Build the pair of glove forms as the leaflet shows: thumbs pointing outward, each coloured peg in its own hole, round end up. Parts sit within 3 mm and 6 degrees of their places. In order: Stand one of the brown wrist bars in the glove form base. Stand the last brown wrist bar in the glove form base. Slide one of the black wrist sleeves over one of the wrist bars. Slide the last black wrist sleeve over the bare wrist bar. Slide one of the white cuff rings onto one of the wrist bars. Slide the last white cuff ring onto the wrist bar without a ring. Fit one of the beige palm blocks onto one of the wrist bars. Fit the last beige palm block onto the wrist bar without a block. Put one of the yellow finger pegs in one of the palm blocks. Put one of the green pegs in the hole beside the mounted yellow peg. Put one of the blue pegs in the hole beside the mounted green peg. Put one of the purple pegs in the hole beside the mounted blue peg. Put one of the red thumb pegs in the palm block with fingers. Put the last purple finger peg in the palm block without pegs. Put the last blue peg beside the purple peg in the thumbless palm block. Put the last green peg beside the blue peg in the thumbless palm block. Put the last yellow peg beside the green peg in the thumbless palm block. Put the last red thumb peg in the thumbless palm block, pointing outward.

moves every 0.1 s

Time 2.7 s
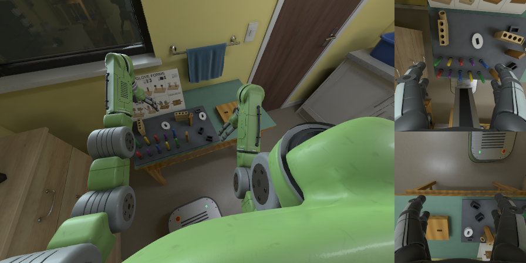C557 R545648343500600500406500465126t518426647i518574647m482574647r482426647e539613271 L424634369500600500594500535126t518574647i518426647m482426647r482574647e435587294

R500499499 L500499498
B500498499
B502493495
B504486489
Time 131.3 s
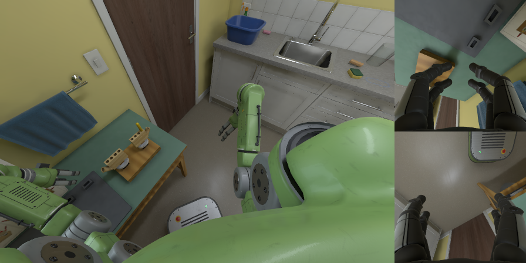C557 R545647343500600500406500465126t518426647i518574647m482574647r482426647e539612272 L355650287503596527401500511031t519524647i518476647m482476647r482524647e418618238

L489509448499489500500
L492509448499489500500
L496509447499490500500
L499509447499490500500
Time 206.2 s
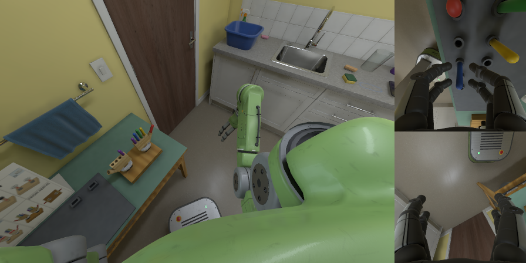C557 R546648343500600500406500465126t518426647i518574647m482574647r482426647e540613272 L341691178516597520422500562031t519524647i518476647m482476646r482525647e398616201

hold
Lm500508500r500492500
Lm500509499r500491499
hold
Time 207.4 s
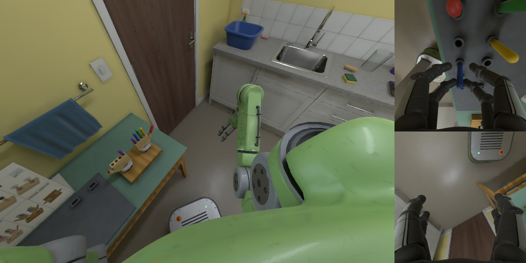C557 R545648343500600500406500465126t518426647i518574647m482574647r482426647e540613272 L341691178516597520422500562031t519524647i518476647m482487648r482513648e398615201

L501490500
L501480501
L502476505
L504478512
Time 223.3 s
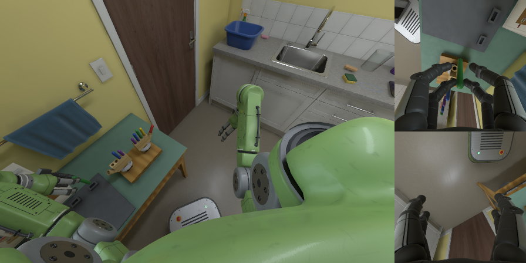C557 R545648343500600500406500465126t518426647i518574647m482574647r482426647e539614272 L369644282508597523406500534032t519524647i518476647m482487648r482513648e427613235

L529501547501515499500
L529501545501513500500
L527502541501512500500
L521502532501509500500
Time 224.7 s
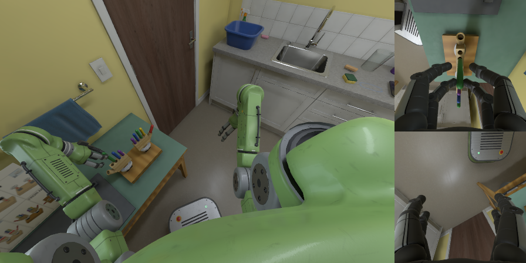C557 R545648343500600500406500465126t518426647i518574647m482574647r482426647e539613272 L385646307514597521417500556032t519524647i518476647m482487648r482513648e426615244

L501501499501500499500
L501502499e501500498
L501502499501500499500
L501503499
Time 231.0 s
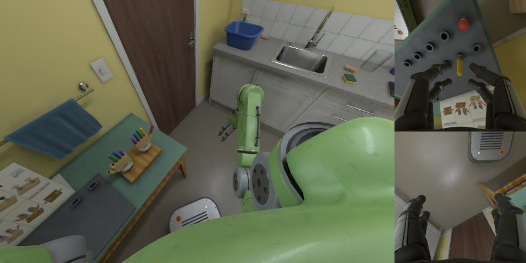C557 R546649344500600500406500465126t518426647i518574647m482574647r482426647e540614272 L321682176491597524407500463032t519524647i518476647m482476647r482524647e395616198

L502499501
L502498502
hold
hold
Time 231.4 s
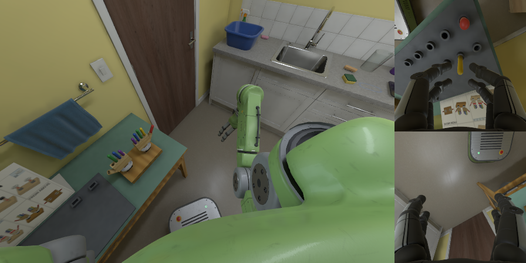C557 R546649344500600500406500465126t518426647i518574647m482574647r482426647e540614272 L321682176490597524407500463032t519524647i518476647m482476647r482524647e395616198

hold
L501506499
L501512500
L501516500
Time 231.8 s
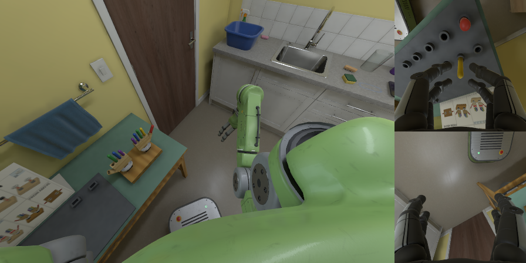C557 R546649344500600500406500465126t518426647i518574647m482574647r482426647e540614272 L321686176491597524407500463032t519524647i518476647m482476647r482524647e395616198

L500516500
L501516500
L501513500
L501507499
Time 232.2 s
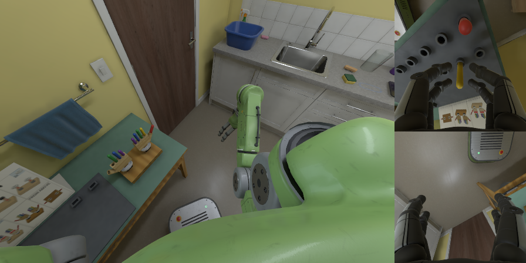C557 R546649344500600500406500465126t518426647i518574647m482574647r482426647e540614272 L321692176491597524407500463032t519524647i518476647m482476647r482524647e394617197

L501502500
hold
hold
Lm500508500r500492500
Lm500507501r500493501
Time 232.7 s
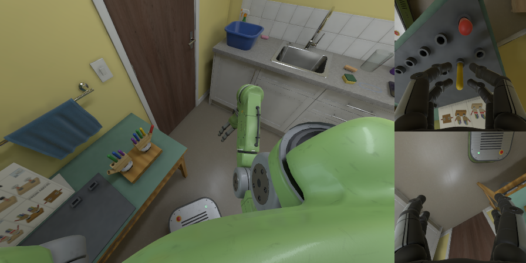C557 R546649344500600500406500465126t518426647i518574647m482574647r482426647e540614272 L321692176491597524407500463032t519524647i518476647m482477647r482523647e394617197

Lm500508500r500492500
Lm500508499r500492499
Lm500506499
hold
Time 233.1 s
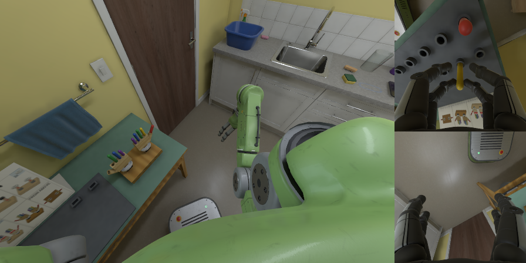C557 R546649344500600500406500465126t518426647i518574647m482574647r482426647e540614272 L321692176491597524407500463032t519524647i518476647m482486647r482514647e394617197

Lm500505500r500495500
Lm500508499r500492499
Lm500510498r500491498
Lm500511497r500489497
Lm500513495r500487495
Lm500511495
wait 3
L501500499
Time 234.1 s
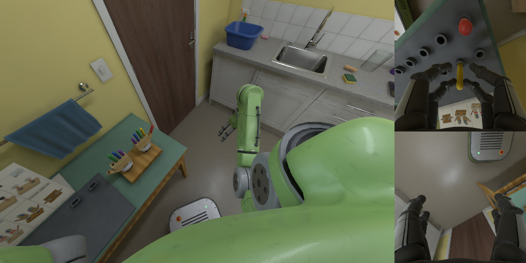C557 R546649344500600500406500465126t518426647i518574647m482574647r482426647e540614272 L321692176490597524407500463032t519524647i518476647m482487648r482513648e394617197

hold
L501500500
hold
hold
L501490500
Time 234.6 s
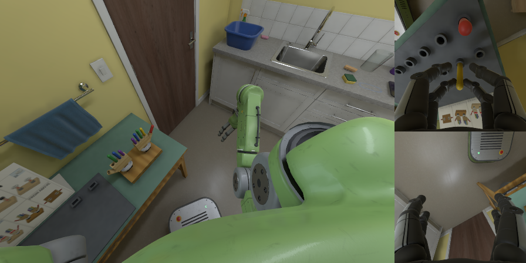C557 R546649344500600500406500465126t518426647i518574647m482574647r482426647e540614272 L321692176491597524407500463032t519524647i518476647m482487648r482513648e394617197

L501481501
L502477504
L504478509500502500500
L508481522500504500500
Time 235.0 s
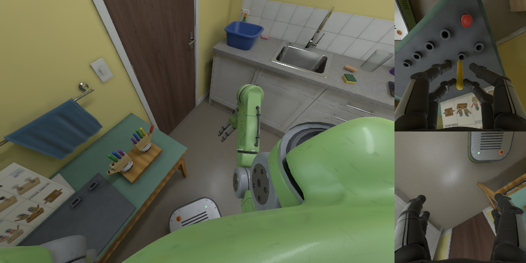C557 R546649344500600500406500465126t518426647i518574647m482574647r482426647e540614272 L322683179490597524407499465032t519524647i518476647m482487648r482513648e396617199

L512483535500506500500
L516485545500508499500
L518484549500509499500
L519485550501510499500
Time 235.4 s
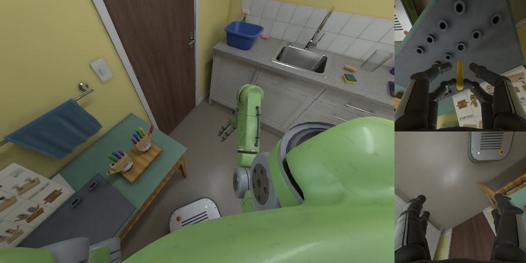C557 R546649344500600500406500465126t518426647i518574647m482574647r482426647e540614272 L328677195493597524404499474032t519524647i518476647m482487648r482513648e404622209

L519485550501511500500
L519486550501511499500
L520486550501512499500
L521487549501512499500
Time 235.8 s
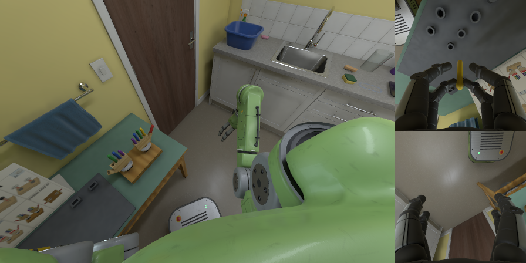C557 R545649343500600500406500465126t518426647i518574647m482574647r482426647e539614272 L336671217497597525401499489032t519524647i518476647m482487648r482513648e412623218

L522487549501512499500
L522487549501513499500
L522487549501513499500
L523487549501513499500
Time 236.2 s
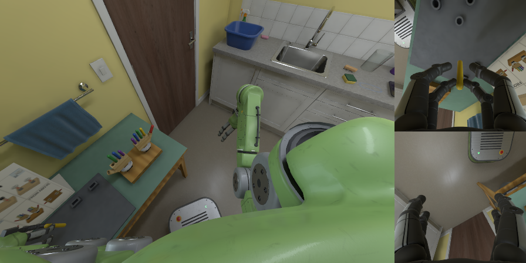C557 R545649343500600500406500465126t518426647i518574647m482574647r482426647e539614272 L346665240502597525400500510032t519524647i518476647m482487648r482513648e419623224

L524487549501512499500
L524487548501512500500
L525487547501513500500
L525487547501513499500
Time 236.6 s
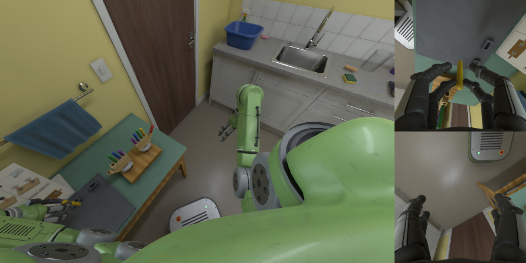C557 R545649343500600500406500465126t518426647i518574647m482574647r482426647e539614272 L355660258506597524403499525032t519524647i518476647m482487648r482513648e424621229

L526487547501512499500
L527487547501511499500
L527488546501511499500
L527487546501511499500
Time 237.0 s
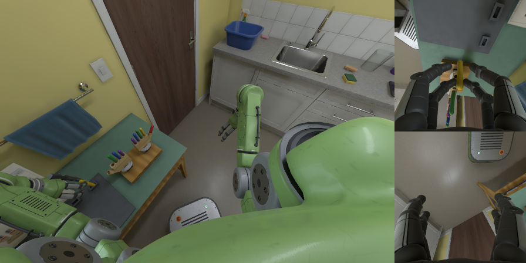C557 R545649343500600500406500465126t518426647i518574647m482574647r482426647e539614272 L366655278511597523409500541032t519524647i518476647m482487648r482513648e426619234

L528487545501510500500
L527488543501509500500
L526490540501508500500
L521492531501506499500
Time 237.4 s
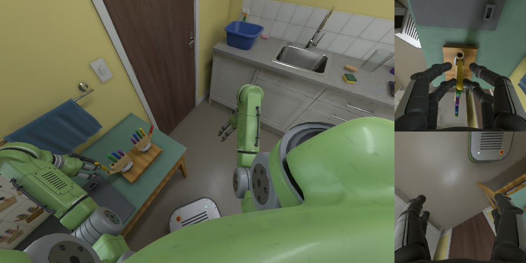C557 R545649343500600500406500465126t518426647i518574647m482574647r482426647e539614272 L379650299514597521416500554032t519524647i518476647m482487648r482513648e426618240

L514495521501504499500
L507497510
L503499502501501500500
Le501494499
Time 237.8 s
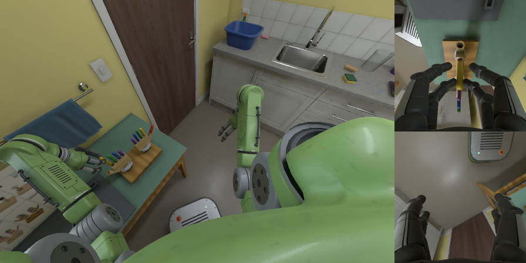C557 R545649343500600500406500465126t518426647i518574647m482574647r482426647e539614272 L382649303515597521418500557032t519524647i518476647m482487648r482513648e426617242

hold
L500499499
hold
L500501500501500500500
L501504500
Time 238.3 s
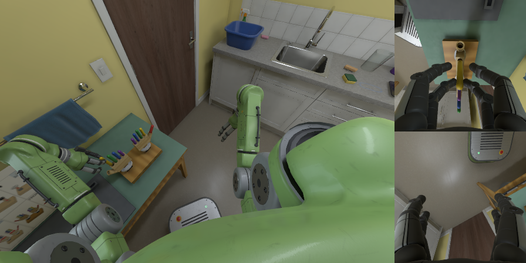C557 R545649343500600500406500465126t518426647i518574647m482574647r482426647e539614272 L382649303515596522418500557032t519524647i518476647m482487648r482513648e426617242

L501506500501500500500
L501506499
L500507499
L500508499
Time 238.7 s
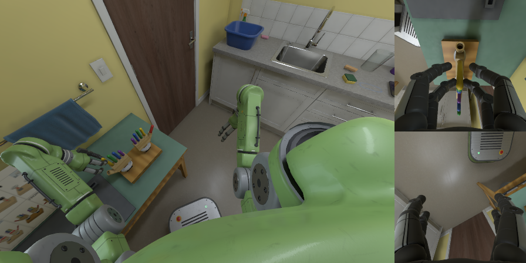C557 R545649343500600500406500465126t518426647i518574647m482574647r482426647e539614272 L382652303515596523418499557032t519524647i518476647m482487648r482513648e427619242

L501511499e502504498
L501512499
L501508499
hold
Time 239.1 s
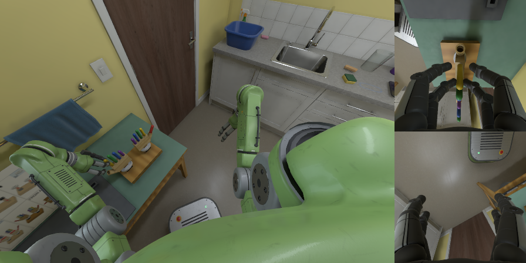C557 R545649343500600500406500465126t518426647i518574647m482574647r482426647e539614272 L382657303515596522418500557032t519524647i518476647m482487648r482513648e428621241

hold
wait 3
L500499498
hold
hold
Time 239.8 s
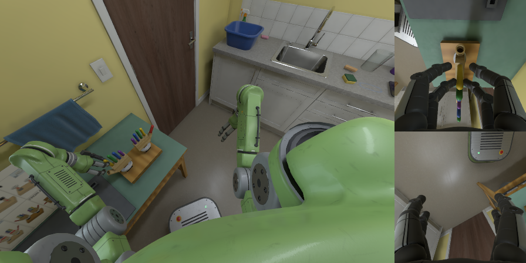C557 R545649343500600500406500465126t518426647i518574647m482574647r482426647e539614272 L382657303515596523418499557032t519524647i518476647m482487648r482513648e428621241

hold
Lm500493499r500507499
Lm500494499r500506499
Lm500494499r500506499
Lm500491500r500509500
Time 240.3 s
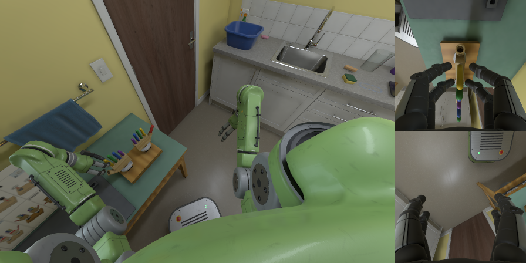C557 R545649343500600500406500465126t518426647i518574647m482574647r482426647e539614272 L382657303515596523418499557032t519524647i518476647m482481647r482518647e428621241

Lm500494500
Lr500505500
hold
hold
hold
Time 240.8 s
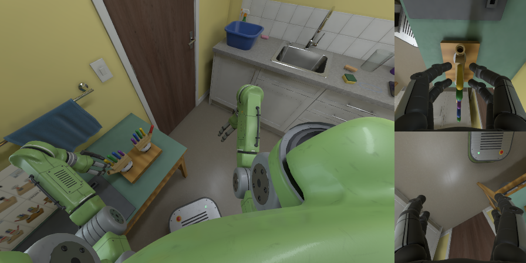C557 R545649343500600500406500465126t518426647i518574647m482574647r482426647e539614272 L382657303515596523418499557032t519524647i518476647m482476647r482525647e428621241

L501491499
L501483499
L499483495
L497488490
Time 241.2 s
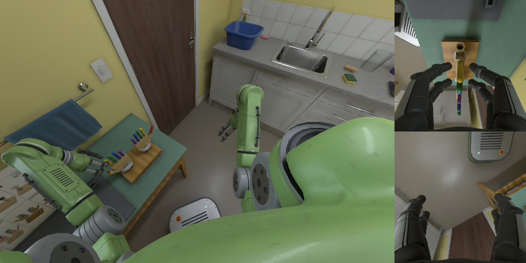C557 R545649343500600500406500465126t518426647i518574647m482574647r482426647e539614272 L382652302515596523418499557032t519524647i518476647m482476647r482525647e427618241

L492496478499500500500
L488504466498500501500
L484508456
L483509452498501501500
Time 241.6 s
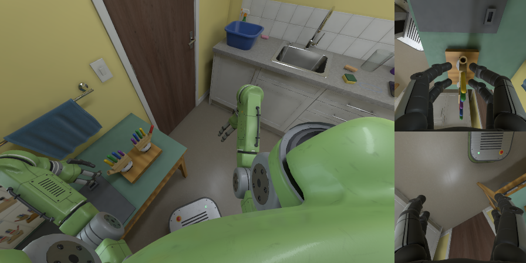C557 R545649343500600500406500465126t518426647i518574647m482574647r482426647e539614272 L376652289514597521418499557032t519524647i518476647m482476647r482525647e429617236

L482510450498501501500
L482510450497501502500
L482510450497501502500
L482510450497501502500e499502492
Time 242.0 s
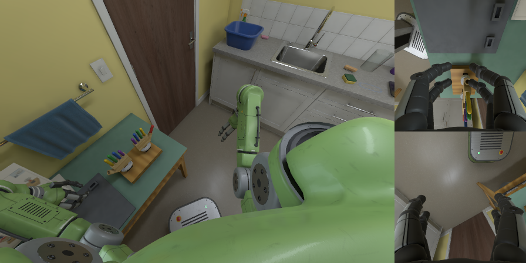C557 R545649343500600500406500465126t518426647i518574647m482574647r482426647e539614272 L369657268512597519418499558032t519524647i518476647m482476647r482525647e431616231

L481510450497501502500
L481510450497501502500
L482510450497500502500
L482510450496500502500
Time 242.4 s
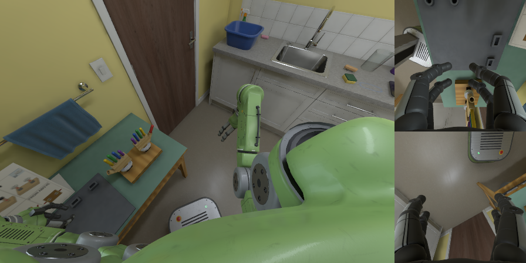C557 R545648343500600500406500465126t518426647i518574647m482574647r482426647e539614272 L360661247510598516419499558032t519524647i518476647m482476647r482525647e429616228

L482510450496501502500
L482510450497501502500
L481510450497501502500
L481510450496501503500
